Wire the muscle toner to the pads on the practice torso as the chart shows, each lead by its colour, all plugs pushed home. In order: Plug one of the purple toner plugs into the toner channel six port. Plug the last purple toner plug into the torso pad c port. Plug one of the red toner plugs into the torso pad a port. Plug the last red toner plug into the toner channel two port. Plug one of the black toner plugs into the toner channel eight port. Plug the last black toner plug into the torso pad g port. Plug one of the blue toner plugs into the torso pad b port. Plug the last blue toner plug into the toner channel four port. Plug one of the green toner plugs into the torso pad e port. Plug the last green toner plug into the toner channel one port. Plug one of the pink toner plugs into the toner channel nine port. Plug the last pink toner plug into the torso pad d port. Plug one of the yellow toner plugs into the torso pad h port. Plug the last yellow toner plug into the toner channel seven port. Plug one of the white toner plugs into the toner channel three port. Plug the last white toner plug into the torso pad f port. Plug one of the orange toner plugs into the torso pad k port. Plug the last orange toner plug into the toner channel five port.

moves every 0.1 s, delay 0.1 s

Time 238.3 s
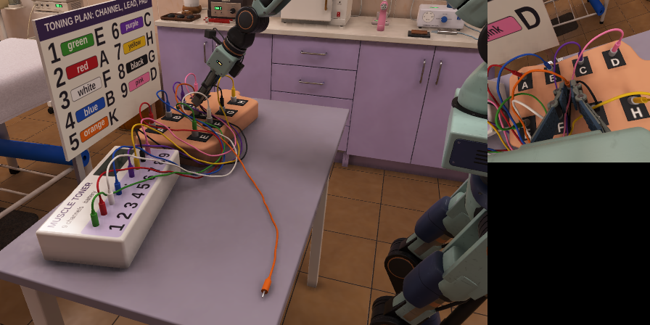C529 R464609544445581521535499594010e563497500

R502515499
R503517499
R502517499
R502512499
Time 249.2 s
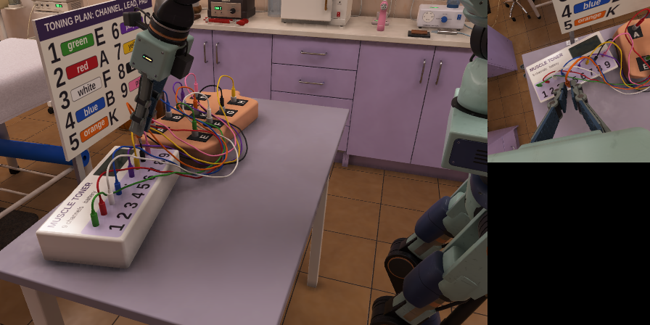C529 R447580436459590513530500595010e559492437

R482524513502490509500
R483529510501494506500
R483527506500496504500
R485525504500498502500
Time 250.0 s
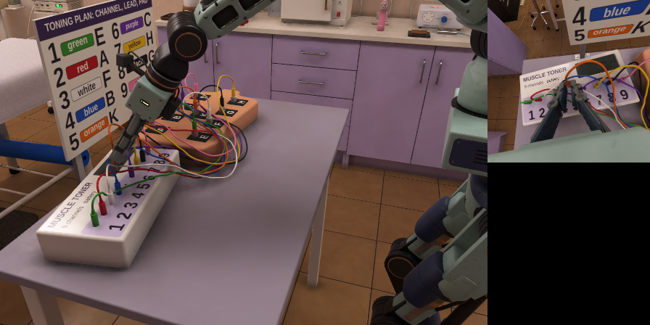C529 R433600443444583508514500599010e550503442

R508514499
R509508498
R507505499500500500500
hold
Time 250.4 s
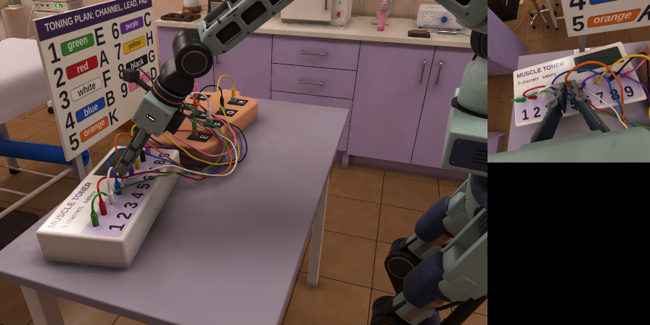C529 R435606443444582508514500599010e549504441

R502501500
hold
hold
hold
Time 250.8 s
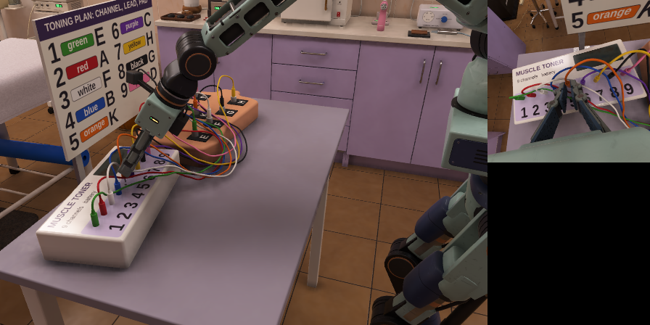C529 R436607443444582508514500599010e550503440

hold
hold
hold
hold
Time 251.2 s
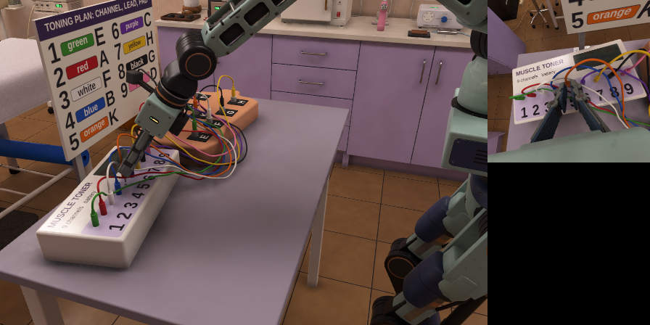C529 R436607443444582508514500599010e550503440

R500501500500500501500
R500502500500500502500
R500503499
R499505500
R499508500
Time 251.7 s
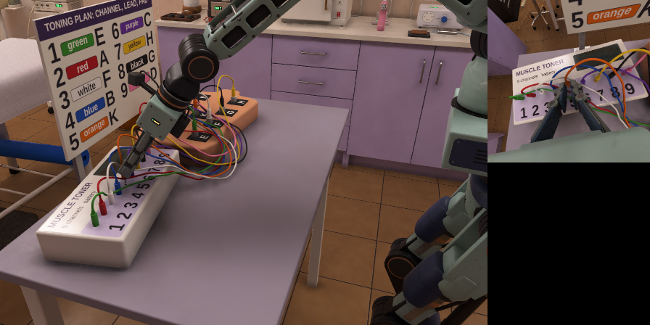C529 R436608443442581508514500599010e550503440

R500510500
R501511500
R501515500
R502516500
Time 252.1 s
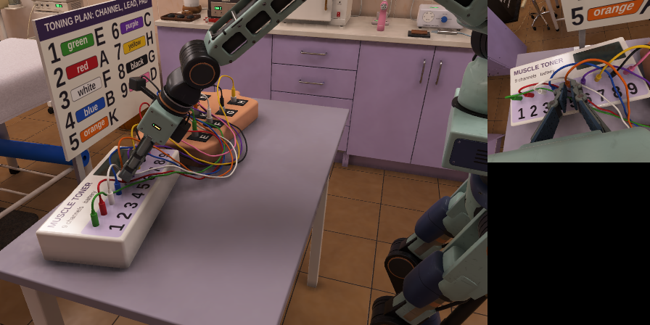C529 R436610443442581508514500599010e549505439

R503517500
R503517500
hold
R502508500
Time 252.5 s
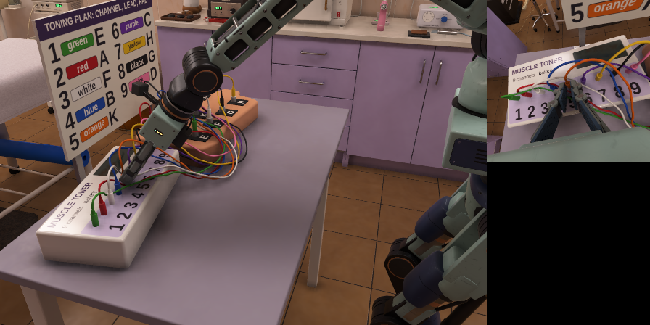C529 R436612443440580508514500599010e549506438

R501504500
R500501500
R500500500
R500499500
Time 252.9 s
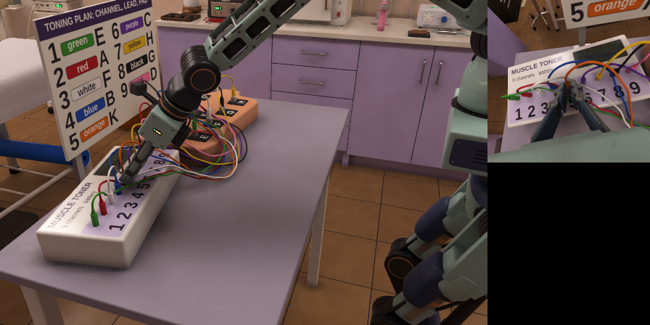C529 R436612443442581508514500599010e549506439

hold
hold
hold
hold
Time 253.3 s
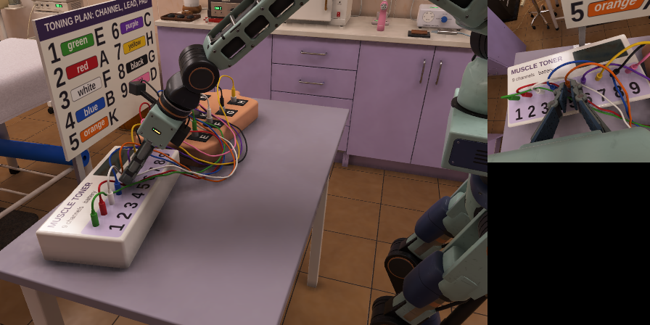C529 R436612443442581508514500599010e549506439

R500499500500500500510
R500499500500500500508
hold
hold
hold
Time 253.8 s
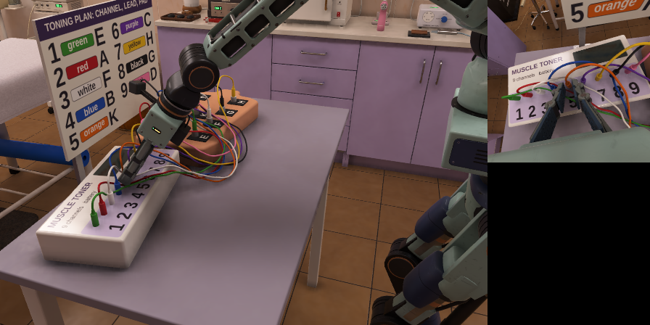C529 R436612443442581508514500599019e549506439

hold
R508490499
R516478498500500499540
R523468496500500497540
R527466496500500494539
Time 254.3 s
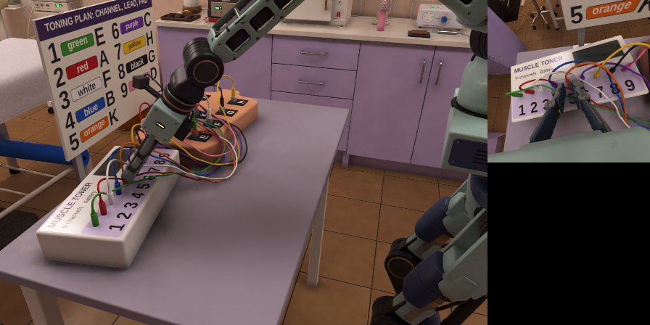C529 R439607442443582508514500599021e552501439

R531463495499500491500
R533461495498500489500
R534461495498500488500
R534462494498500487500
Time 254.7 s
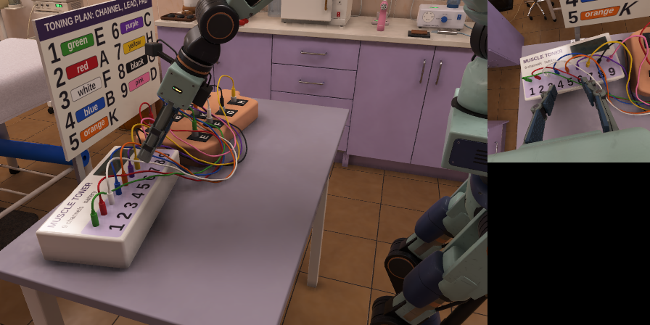C529 R452592441452587507514500599060e562487442

R535462495499500487500
R533463496499500488500
R527470496499500490500
R519478497499500492500
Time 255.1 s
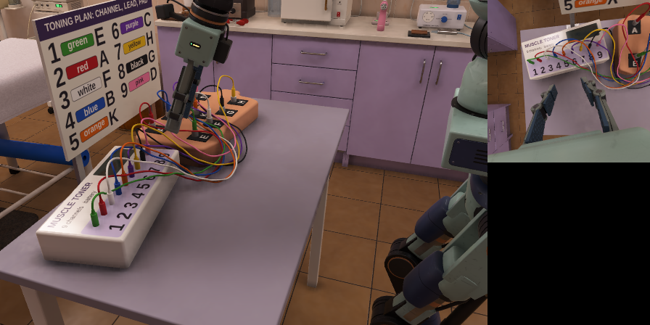C529 R467575438467594505514500599060e571478446

R510488498
hold
hold
hold
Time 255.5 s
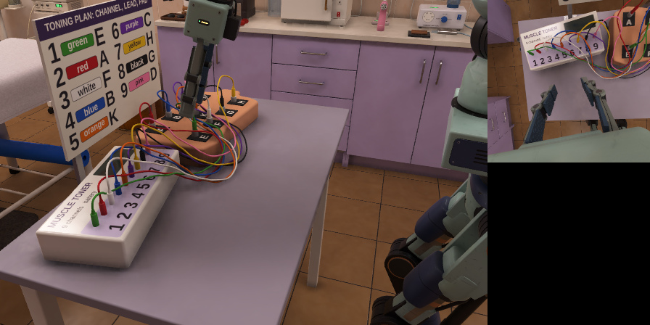C529 R473569438474596504514500599060e573476447

hold
hold
hold
hold
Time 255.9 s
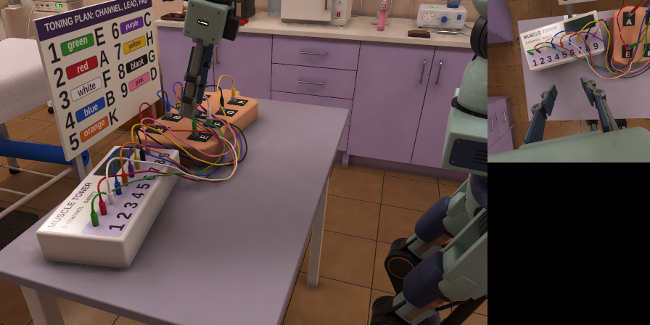C529 R472570438474596504514500599060e573476447

hold
hold
hold
hold
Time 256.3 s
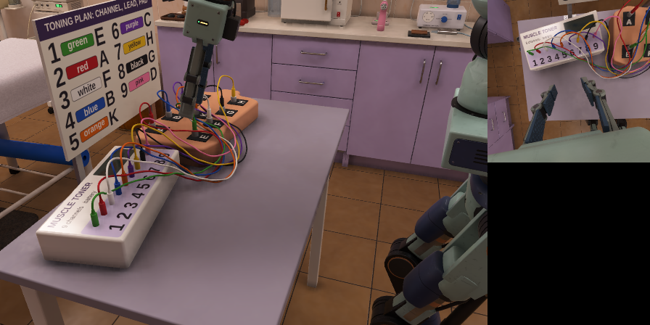C529 R472570438474596504514500599060e573476447

done
